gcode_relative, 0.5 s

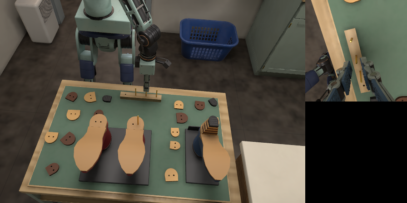R 381 270 113, 0 0 -100, 100 2 0, 22. Base. Camera 1050 302 932, -58 0 -82, -6 100 5

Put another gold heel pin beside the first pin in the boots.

G91 G1 X0.5 Y0.3 Z-22.9
